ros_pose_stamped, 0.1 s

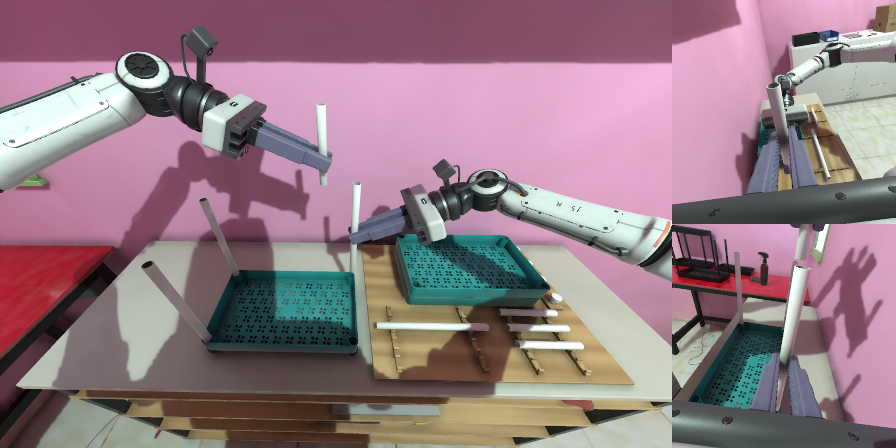R 515 -41 193, 1 90 -43, 100 -2 0, 13. L 516 22 360, -1 -91 -42, -100 1 0, 13. Base. Head 0 40. Camera 156 0 519, 77 0 -64, 0 -100 0
right_pose: {position: {x: 0.5147, y: -0.0413, z: 0.1927}, orientation: {x: -0.604, y: -0.594, z: -0.379, w: 0.374}}
right_gripper: {position: 0.0134}
left_pose: {position: {x: 0.5162, y: 0.0218, z: 0.3605}, orientation: {x: 0.591, y: -0.599, z: 0.379, w: 0.385}}
left_gripper: {position: 0.0134}
base: {forward: 0.0000, left: 0.0000, turn_left: 0.000}
head: {pan: 0.001, tilt: 0.691}

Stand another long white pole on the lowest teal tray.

right_pose: {position: {x: 0.5157, y: -0.0403, z: 0.1796}, orientation: {x: -0.600, y: -0.593, z: -0.382, w: 0.377}}
right_gripper: {position: 0.0000}
left_pose: {position: {x: 0.5160, y: 0.0221, z: 0.3608}, orientation: {x: 0.591, y: -0.599, z: 0.379, w: 0.385}}
left_gripper: {position: 0.0003}
